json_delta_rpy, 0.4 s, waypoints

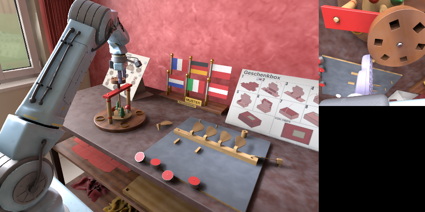R 589 240 229, 0 -1 -100, 84 55 -1, 72. Base. Camera -17 -432 500, 74 54 -41, 60 -80 3

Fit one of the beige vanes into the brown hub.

{"arm": {"position": {"x": 13.4, "y": -26.3, "z": 20.2}, "rotation": {"roll": -3.5, "pitch": 0.5, "yaw": -16.7}}, "base": {"forward": 0.0, "left": -0.2, "turn_left": 0.0}}
